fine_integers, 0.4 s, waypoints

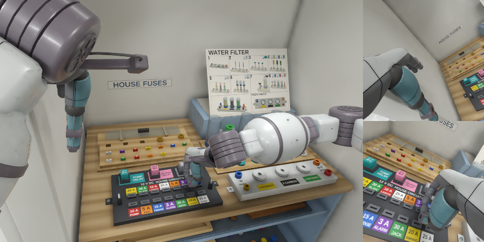R 645 40 53, 4 15 -99, 97 -24 0, 0, tips 24 47 134, 27 66 137, 9 55 82. L 575 360 410, 25 9 -96, -97 9 -24, 119, tips 22 14 152, 30 -130 154, 6 -130 154. Base. Camera 132 362 650, 75 -41 -52, -44 -90 7
64533,3968,5288,-23934,-18792,-1890,0,2392,4674,13413,2741,6630,13654,892,5534,8157,57455,35952,40992,-19602,21263,-1500,11900,2154,1369,15189,2991,-12968,15357,580,-13018,15447,0,0,0

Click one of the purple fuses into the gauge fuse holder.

64464,3996,4682,-23875,-18733,-1854,58,2592,6175,12511,3044,5130,12653,892,5535,7940,57452,35950,40989,-19601,21263,-1499,11900,2154,1369,15189,2991,-12968,15357,580,-13018,15447,2,2,1
